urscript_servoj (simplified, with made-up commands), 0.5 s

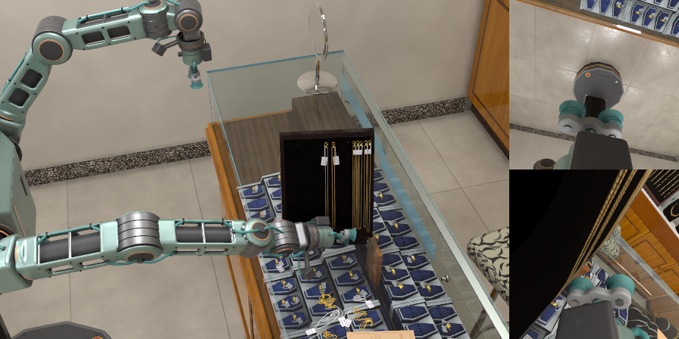R joints 107 11 19 44 -4 2 -81, 909 -263 65, 93 13 -35, 36 -51 78, 40. L joints 148 -6 8 55 4 -92 6, 614 155 303, 0 0 -100, 0 -100 0, 40. Torso joints 616. Camera 478 -1403 1350, 13 74 -66, 98 -21 -4
right: servoj([1.8644, 0.1944, 0.3255, 0.7599, -0.0712, 0.0384, -1.4072])
right: rq_move(0)
left: servoj([2.5756, -0.0975, 0.1456, 0.9568, 0.0776, -1.6116, 0.0974])
left: rq_move(0)
set_torso([0.616])

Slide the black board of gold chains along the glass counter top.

right: servoj([1.8265, 0.1474, 0.3333, 0.6857, -0.1025, -0.0014, -1.4041])
left: servoj([2.5749, -0.0971, 0.1457, 0.9559, 0.0774, -1.6121, 0.0972])
